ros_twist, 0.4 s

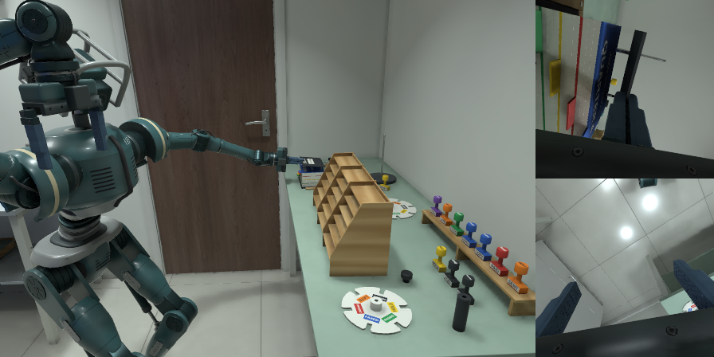R 356 -323 447, 0 0 -100, 0 100 0, 110. L 484 786 112, 94 33 -11, 10 4 99, 2. Base. Camera 878 -765 594, -33 88 -33, 94 33 -4

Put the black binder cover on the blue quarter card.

right_twist: {linear: {x: 0.000, y: 0.000, z: 0.000}, angular: {x: 0.00, y: 0.00, z: 0.00}}
right_gripper: {position: 0.110}
left_twist: {linear: {x: 0.000, y: 0.000, z: -0.008}, angular: {x: 0.00, y: 0.00, z: 0.00}}
left_gripper: {position: 0.000}
cmd_vel: {linear: {x: 0.000, y: 0.000}, angular: {z: 0.000}}
